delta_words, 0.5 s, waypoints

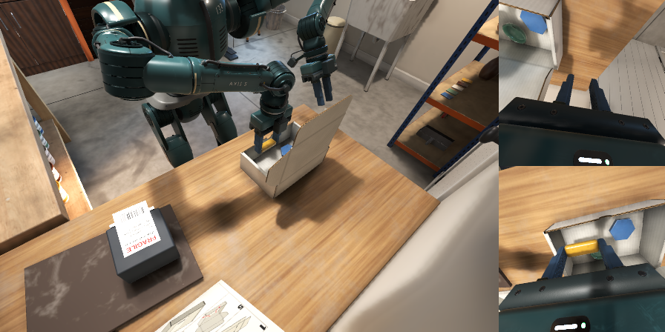R 79 507 491, -1 100 -1, 76 1 65, 59. L 264 453 640, 36 83 -42, 76 0 65, 30. Base. Camera 610, 4 78 62, 100 -5 0

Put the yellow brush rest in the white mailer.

R right 6 down 6 away 4 tipaway 0 close 15 L right 0 B500500500
